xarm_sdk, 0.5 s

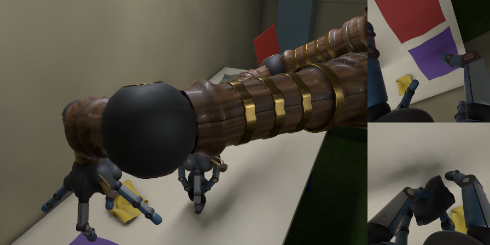R 566 38 96, 0 0 -100, 93 36 0, 13, tips 0 -7 176, 69 0 185, 0 25 184, -73 0 186. L 666 394 230, 0 0 -100, -28 96 0, 89, tips 0 54 179, 146 0 157, 0 -54 179, -146 0 158. Base. Camera 136 910 870, 42 -77 -47, -89 -46 -4
right.set_servo_cartesian([565.9, 37.7, 95.8, -180.0, -0.1, 111.1])
right.set_gripper_position(56)
right.move_thumb(0.0, -7.3, 176.2)
right.move_index(68.8, 0.2, 185.4)
right.move_middle(0.0, 25.2, 183.9)
right.move_ring(-73.5, 0.1, 186.2)
left.set_servo_cartesian([666.2, 393.9, 229.5, 179.9, 0.1, -163.7])
left.set_gripper_position(389)
left.move_thumb(0.0, 54.5, 179.0)
left.move_index(146.1, 0.0, 157.3)
left.move_middle(0.2, -54.5, 179.0)
left.move_ring(-146.0, 0.0, 157.7)
base.move(0.0, 0.0, 0.0)

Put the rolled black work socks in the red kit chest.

right.set_servo_cartesian([559.5, -22.2, 125.6, -179.9, 0.1, 108.9])
right.set_gripper_position(2)
right.move_thumb(0.0, -1.6, 172.5)
right.move_index(61.2, 0.2, 183.5)
right.move_middle(0.0, 13.3, 178.9)
right.move_ring(-64.0, 0.1, 184.3)
left.set_servo_cartesian([666.1, 393.6, 229.6, 180.0, 0.1, -163.7])
left.move_index(146.2, 0.0, 157.2)
left.move_middle(0.2, -54.6, 179.0)
